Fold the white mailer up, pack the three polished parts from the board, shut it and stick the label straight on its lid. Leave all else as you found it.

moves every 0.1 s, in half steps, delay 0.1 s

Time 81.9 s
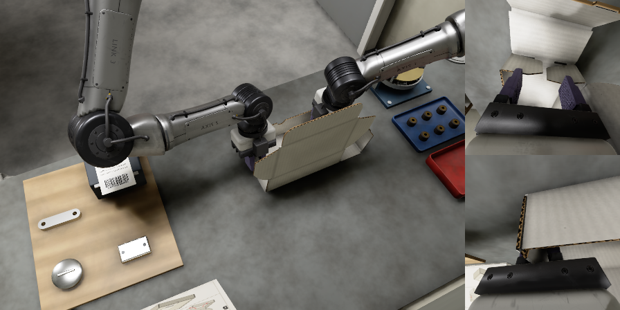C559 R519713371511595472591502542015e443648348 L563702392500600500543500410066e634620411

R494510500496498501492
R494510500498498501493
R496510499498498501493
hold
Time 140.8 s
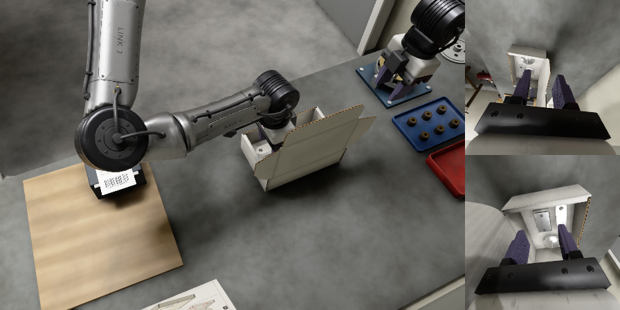C559 R523692372514599504458503591043e442627334 L587658388484598492542500409040e656587438

R424480475518498471461e362448522 L471464476
R433480470518498471500 L468468475
R447478461518500471500 L466472474e480478454
R458478457515500470500 L462476475e477480451
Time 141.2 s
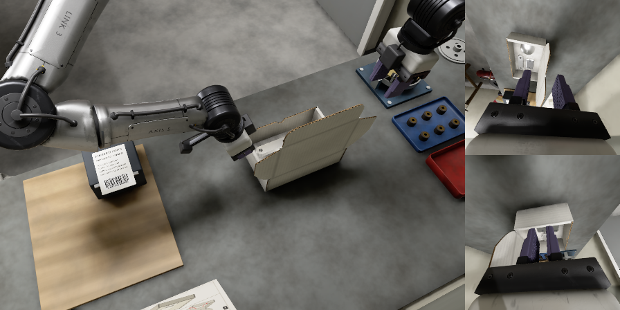C559 R506687364538591519457499590003e414615340 L579650382484598493543500409040e652583429

R469480452515500470500 L459482474
R479480446515500470500 L456490475
R505478435512500468500 L454496476
R535480429513500470500 L454500478
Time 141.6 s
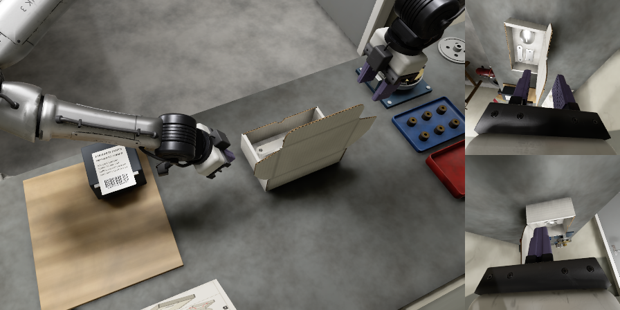C559 R501683354556579527458499591000e404607344 L571647377484598493543500409040e647582417

R563482443512500473500 L454500478
R579484467509500478500 L456502477
R584492505506500487500 L470508487
R579498534e560514467 L487514494
